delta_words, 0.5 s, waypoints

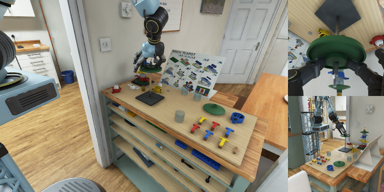R 43 229 802, -3 83 56, -100 1 -7, 44, tips 0 -35 175, 30 94 176, 0 32 177, -30 94 176. Camera 471, 0 48 88, 100 -1 0

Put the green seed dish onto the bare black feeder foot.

R down 108 tipaway 0 close 15t500512497i500500500m500481495r500500500
